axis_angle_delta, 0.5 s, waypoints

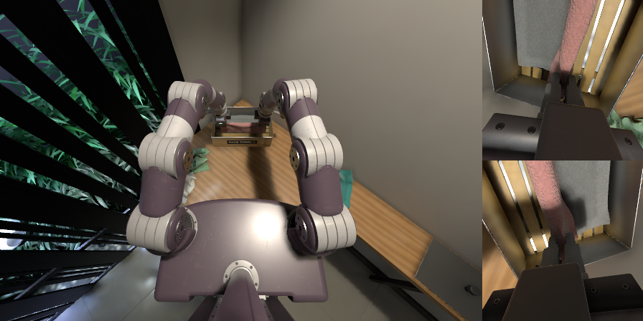R 608 -104 906, 24 4 -97, 97 -1 24, 12. L 606 93 906, 24 -4 -97, -97 0 -24, 11. Base. Head 0 63. Camera 8 0 1656, 45 0 -89, 0 -100 0

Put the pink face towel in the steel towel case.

right position: -1.6 0.0 -3.4; rotation: -0.15 0.99 0.00 5.0; gripper: 0.0
left position: -1.6 0.0 -3.4; rotation: 0.19 0.98 0.00 5.3; gripper: 0.0
base: 0.0 0.0 0.0
